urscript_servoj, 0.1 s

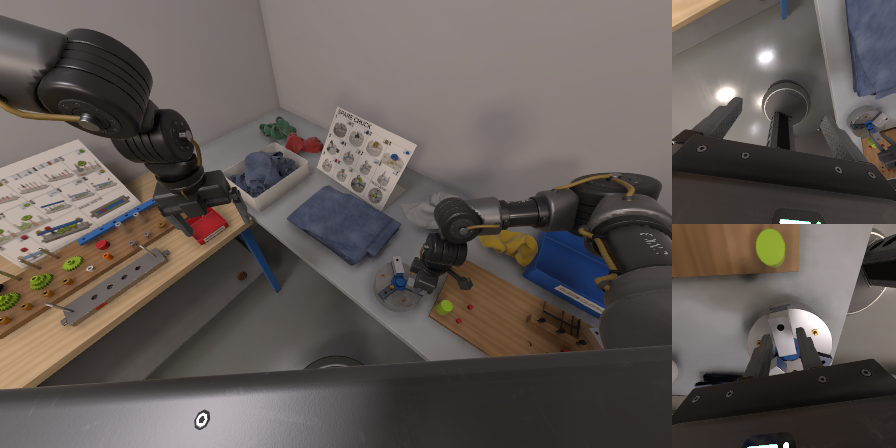R joints 74 42 -108 121 -71 -25 106, 373 -270 103, 0 0 -100, -87 48 0, 34. L joints 129 32 -127 128 -60 18 -167, 431 238 369, 0 0 -100, 22 -97 0, 110. Torso joints 923. Base. Camera 124 -4 760, 60 -3 -80, -6 -100 0
servoj([1.2868, 0.7299, -1.8824, 2.1067, -1.2369, -0.4366, 1.8431]) # right
rq_move(177) # right
servoj([2.2481, 0.5573, -2.2081, 2.2261, -1.0391, 0.3077, -2.9197]) # left
rq_move(0) # left
set_torso([0.923])
set_base([0.000, 0.000, 0.0000])

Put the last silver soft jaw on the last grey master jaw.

servoj([1.3543, 0.7327, -1.9216, 2.1468, -1.2328, -0.4029, 1.8853]) # right
servoj([2.2469, 0.5575, -2.2086, 2.2258, -1.0388, 0.3065, -2.9203]) # left
set_base([0.000, 0.000, -0.0002])
